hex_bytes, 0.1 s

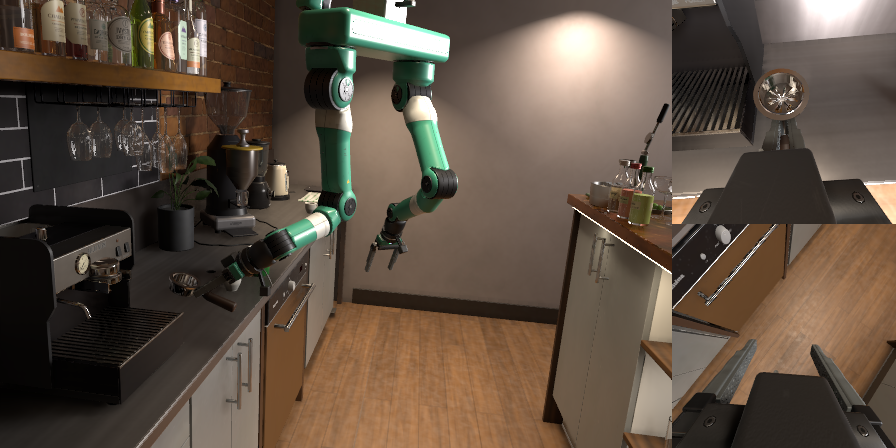R 180 559 1794, -17 90 40, 92 0 39, 80. L -317 480 1267, -81 57 13, 15 -2 99, 10. Base. Camera 1471, 1 22 97, 100 -5 0

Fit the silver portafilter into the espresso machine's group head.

80080080080080080000080C6E278E7F976C814FFF800800800
